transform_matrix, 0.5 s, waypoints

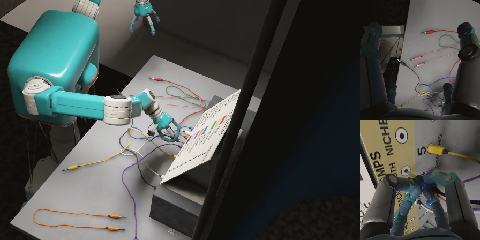R 547 -122 126, 71 -17 -68, -29 81 -51, 10, tips 0 -8 118, 17 0 122, 0 16 122, -4 0 116. L 289 353 297, 16 0 -99, 69 71 11, 126, tips 0 73 123, 73 0 123, 0 -73 123, -72 0 123. Base. Camera 590 -1265 1513, -2 67 -74, 98 18 13
right matrix: -0.642 -0.286 0.711 0.547 -0.555 0.813 -0.174 -0.122 -0.529 -0.507 -0.681 0.126; gripper: 0.010; thumb: 0.000 -0.008 0.118; index: 0.017 0.000 0.122; middle: 0.000 0.016 0.122; ring: -0.004 0.000 0.116
left matrix: -0.702 0.694 0.161 0.289 0.703 0.711 0.003 0.353 -0.112 0.115 -0.987 0.297; gripper: 0.126; thumb: 0.000 0.073 0.123; index: 0.073 0.000 0.123; middle: 0.000 -0.073 0.123; ring: -0.072 0.000 0.123
base: 0.000 0.000 0.000

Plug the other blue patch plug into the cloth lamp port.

right matrix: -0.641 -0.282 0.714 0.558 -0.556 0.812 -0.178 -0.124 -0.530 -0.511 -0.677 0.127; gripper: 0.000; thumb: 0.000 -0.004 0.115; index: -0.005 0.000 0.109; middle: 0.000 -0.005 0.109; ring: 0.002 0.000 0.111
left matrix: -0.702 0.694 0.161 0.289 0.703 0.711 0.002 0.353 -0.113 0.114 -0.987 0.297; ring: -0.073 0.000 0.123
